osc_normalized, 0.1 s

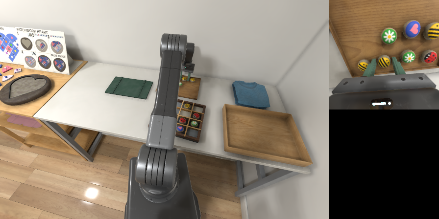R 742 -238 845, 0 0 -100, 41 91 0, 46. Base. Camera -91 -8 1513, 63 -6 -77, -10 -100 0

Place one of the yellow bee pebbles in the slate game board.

[0.006, 0.003, -0.002, 0.000, 0.000, 0.000, 0.22, 0.000, 0.000, 0.000]
